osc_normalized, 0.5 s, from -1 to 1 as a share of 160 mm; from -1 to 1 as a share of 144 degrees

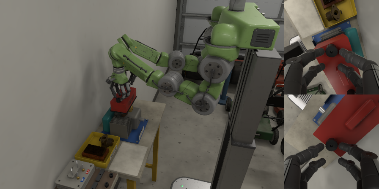R 562 -87 1141, 0 0 -100, 72 69 -1, 29, tips 18 -22 147, 18 23 147, -18 22 147, -18 -21 146. L 545 73 1141, -1 0 -100, 91 -42 -1, 29, tips 19 22 147, 18 -23 147, -18 -21 147, -18 22 147. Base. Camera 156 1040 1771, 23 -83 -51, -96 -27 0

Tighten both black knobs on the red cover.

[0.023, 0.115, -0.001, 0.005, 0.001, 0.433, 0.54, 0.000, 0.000, 0.000, 0.000, 0.000, 0.000, 0.000, 0.000, 0.000, 0.000, 0.000, 0.000, 0.108, 0.024, -0.002, 0.004, 0.001, 0.436, 0.53, 0.000, 0.000, 0.000, 0.000, 0.000, 0.000, 0.000, -0.007, -0.001, 0.000, 0.000, 0.000, 0.000, 0.000, 0.000]
